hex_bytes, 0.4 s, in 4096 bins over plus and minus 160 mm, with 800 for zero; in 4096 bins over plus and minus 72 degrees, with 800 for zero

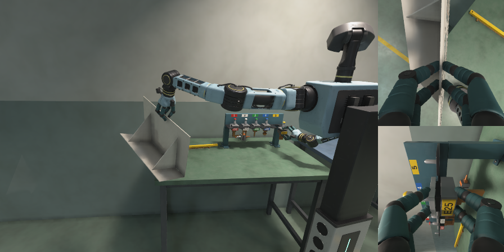R 750 506 1468, -41 1 91, 2 100 0, 35, tips 19 -23 130, 19 29 131, -19 28 131, -19 -23 131. L -123 289 1027, -20 93 32, 73 -8 68, 0, tips 18 8 130, 19 -5 130, -19 -6 130, -19 7 130. Base. Camera 697, 1 31 95, 100 -3 0

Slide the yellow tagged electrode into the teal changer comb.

8467FD8DF800800800D23800800800800800800800800800800800800803801804800800800FFF8107F67EE7F37F57FF800800800800800800800800800
